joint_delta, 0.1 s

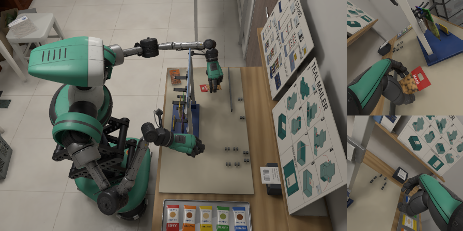R joints 59 50 -14 124 46 -96 35, 546 -256 1033, 26 1 -97, 97 0 26, 30, tips 15 24 125, 23 69 125, 7 69 125, -10 40 66, -21 39 59. L joints 79 38 -49 61 -76 82 115, 636 200 879, 3 -18 -98, -18 97 -18, 51, tips 14 -6 124, 24 -72 126, 6 -72 125, -10 -40 58, -21 -41 53. Torso joints 167. Base. Camera 573 -817 2079, -9 57 -82, 100 5 -7

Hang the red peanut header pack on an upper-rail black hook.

R500500500500500500500499t500500500m500499501r500500500l500500500 L440552536583532430563485t501486499i499507498m500505498r500499499l500499499 B500500500
